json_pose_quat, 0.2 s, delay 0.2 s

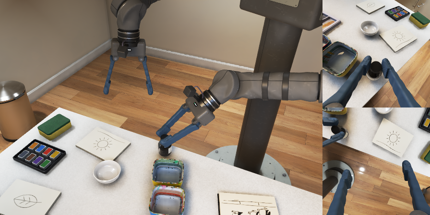R 693 -89 164, 14 7 -99, 83 -56 7, 124. L 681 76 71, 73 -30 -61, -37 -93 0, 24. Camera 1085 577 671, -49 -63 -60, -78 62 -1
{"right": {"position": [0.693, -0.089, 0.164], "rotation": [0.001, 0.878, 0.471, 0.078], "gripper": 0.124}, "left": {"position": [0.681, 0.076, 0.071], "rotation": [0.084, 0.882, -0.170, 0.432], "gripper": 0.024}}

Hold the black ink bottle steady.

{"left": {"position": [0.681, 0.076, 0.068], "rotation": [0.085, 0.881, -0.171, 0.433], "gripper": 0.056}}
